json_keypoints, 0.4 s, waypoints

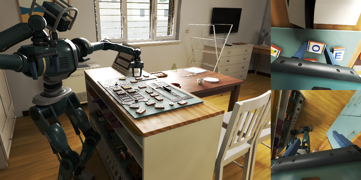R 301 -361 297, 0 0 -100, 0 -100 0, 110. L 350 601 28, 0 -1 -100, 79 61 -1, 59. Base. Camera 966 -964 522, -35 87 -36, 93 37 0
{"right": {"points": [301.0, -361.2, 417.1, 301.2, -296.1, 297.1, 301.0, -426.1, 297.1]}, "left": {"points": [350.1, 602.0, 147.8, 381.0, 625.2, 27.6, 318.7, 577.4, 28.0]}, "base": [0.0, 0.0, 0.000]}

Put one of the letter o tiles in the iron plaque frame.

{"right": {"points": [301.2, -361.2, 417.0, 301.4, -296.1, 297.0, 301.2, -426.1, 297.0]}, "left": {"points": [349.9, 601.0, 159.7, 376.9, 621.2, 39.6, 322.7, 579.6, 39.8]}}
